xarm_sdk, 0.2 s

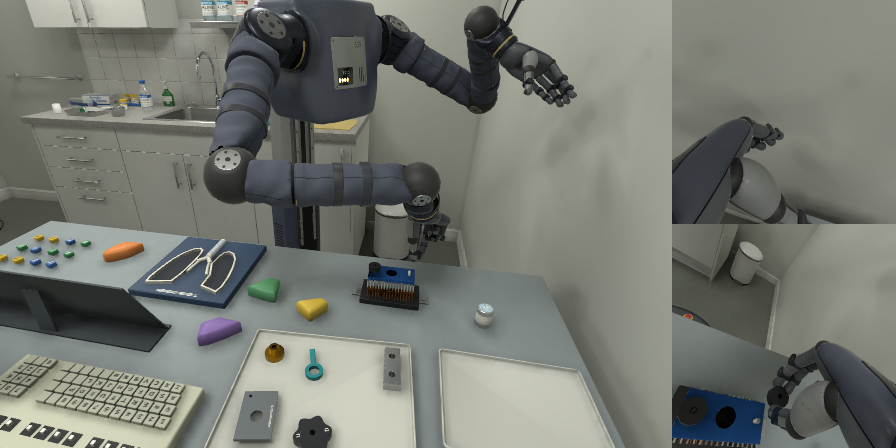R 425 -124 112, 0 -1 -100, -24 97 -1, 18, tips 15 29 124, 24 63 126, 6 62 125, -10 43 56, -22 42 51. L 530 181 421, 60 -45 -66, -50 -86 13, 96, tips 15 12 123, 21 -106 124, 4 -106 125, -13 -107 122, -28 -104 102. Base. Camera 758 -741 535, -60 65 -46, 73 68 0
right.set_servo_cartesian([425.2, -124.3, 112.5, -179.5, -0.3, -166.0])
right.set_gripper_position(164)
right.move_thumb(14.7, 29.4, 124.5)
right.move_index(23.9, 63.4, 125.6)
right.move_middle(6.5, 62.5, 125.0)
right.move_ring(-9.9, 43.1, 55.8)
right.move_little(-21.9, 42.1, 51.3)
left.set_servo_cartesian([530.0, 180.9, 420.6, 169.0, -47.4, -22.1])
left.set_gripper_position(850)
left.move_thumb(15.0, 12.0, 123.1)
left.move_index(21.1, -105.6, 124.2)
left.move_middle(4.0, -106.2, 125.3)
left.move_ring(-12.6, -106.9, 121.5)
left.move_little(-28.2, -104.4, 102.2)
base.move(0.0, 0.0, 0.0)

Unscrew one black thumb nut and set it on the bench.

right.set_servo_cartesian([422.9, -74.5, 108.3, -180.0, 0.0, -186.0])
right.set_gripper_position(32)
right.move_thumb(16.5, 42.7, 121.1)
right.move_index(23.3, 55.7, 123.5)
right.move_middle(6.1, 56.3, 122.8)
right.move_ring(-10.0, 43.4, 55.6)
right.move_little(-21.5, 42.1, 51.2)
left.set_servo_cartesian([531.0, 182.7, 420.0, 168.9, -47.4, -22.0])
base.move(0.0, -0.1, 0.0)
